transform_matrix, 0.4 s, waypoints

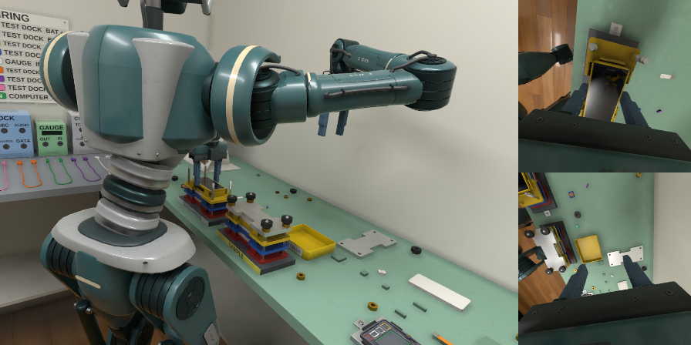R 401 -309 1131, 1 1 -100, 87 -49 1, 65. L 346 45 920, 1 -1 -100, 87 -50 1, 58. Base. Camera -527 -470 1269, 89 35 -29, 39 -91 11
right matrix: 0.492 0.871 0.010 0.401 0.871 -0.492 0.005 -0.309 0.010 0.006 -1.000 1.131; gripper: 0.065
left matrix: 0.498 0.867 0.009 0.346 0.867 -0.497 -0.009 0.045 -0.004 0.012 -1.000 0.920; gripper: 0.058
base: 0.000 0.000 0.000

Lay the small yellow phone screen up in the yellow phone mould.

right matrix: 0.492 0.871 0.010 0.401 0.871 -0.492 0.006 -0.309 0.010 0.006 -1.000 1.132
left matrix: 0.498 0.867 0.010 0.346 0.867 -0.497 -0.010 0.045 -0.004 0.013 -1.000 0.908; gripper: 0.049
